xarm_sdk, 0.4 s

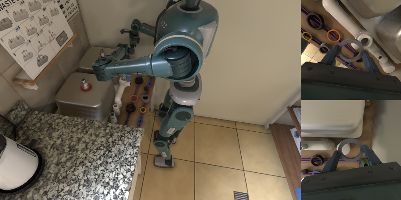R 387 -370 163, 23 -4 -97, 24 -97 10, 66. L 349 -78 156, -1 -2 -100, 50 -87 1, 66. Base. Camera 73 738 927, 9 -64 -77, -99 -16 2
right.set_servo_cartesian([387.3, -370.3, 163.5, 174.3, -12.3, 15.1])
right.set_gripper_position(509)
left.set_servo_cartesian([348.8, -78.2, 156.4, 179.5, 1.1, 30.1])
left.set_gripper_position(510)
base.move(0.0, 0.0, 0.0)

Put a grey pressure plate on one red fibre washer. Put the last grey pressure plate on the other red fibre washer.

right.set_servo_cartesian([474.7, -339.3, 208.3, 181.1, -14.3, 5.5])
right.set_gripper_position(415)
left.set_servo_cartesian([428.5, -34.5, 195.0, 179.6, 1.0, 29.9])
left.set_gripper_position(414)
base.move(0.1, 0.0, 0.0)
